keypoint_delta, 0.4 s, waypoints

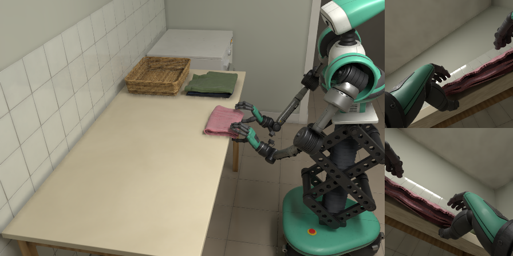R 205 1038 1847, -100 7 4, -7 -100 2, 67, tips 15 6 124, 21 88 125, 4 88 125, -13 88 122, -28 90 109. L 166 1037 1664, -93 7 36, 6 100 -3, 67, tips 15 -6 124, 21 -88 125, 4 -88 125, -13 -88 121, -28 -90 109. Base. Camera 1046, -2 52 86, 100 4 0

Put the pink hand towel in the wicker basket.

R501501508501499502501499502t500500500i500500500m500500500r500500500l500500500 L500500502498495497499504498t500500500i500501500m500500500r500500500l500500500 B500500500
